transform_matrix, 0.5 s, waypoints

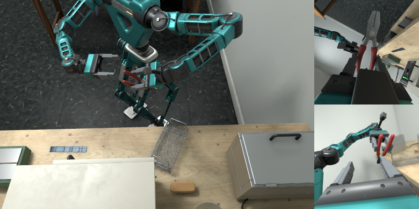R 342 211 203, -57 81 14, 79 58 -20, 78. L 343 338 214, 40 -76 -52, 71 61 -34, 54. Camera 714 815 923, -41 -39 -83, -69 73 0
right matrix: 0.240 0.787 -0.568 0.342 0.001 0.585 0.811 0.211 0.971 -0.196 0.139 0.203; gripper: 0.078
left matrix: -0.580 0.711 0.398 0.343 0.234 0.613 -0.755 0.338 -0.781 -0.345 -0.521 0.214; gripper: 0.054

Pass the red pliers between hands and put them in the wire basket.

right matrix: 0.456 0.794 -0.402 0.347 -0.136 0.508 0.850 0.234 0.879 -0.333 0.340 0.191
left matrix: -0.463 0.793 0.397 0.344 0.138 0.506 -0.851 0.269 -0.876 -0.339 -0.343 0.237; gripper: 0.044
